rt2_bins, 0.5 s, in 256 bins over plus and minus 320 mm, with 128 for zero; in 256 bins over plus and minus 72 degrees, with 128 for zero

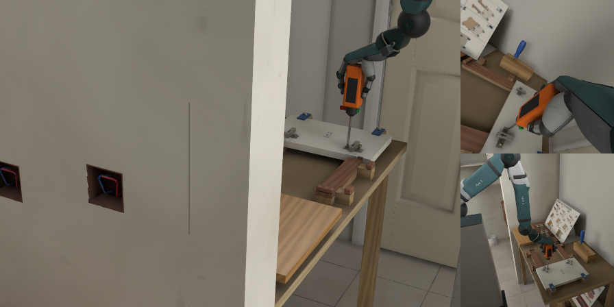R 25 -444 191, 7 -9 -99, -23 -97 7, 35, tips 7 19 123, 24 67 125, 8 71 126. Base. Camera 1769 135 825, -81 -43 -41, -48 88 2

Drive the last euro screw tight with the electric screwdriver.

0 132 127 132 129 134 139 203 128 128 128 128 128 128 128 128 128 128 128 128
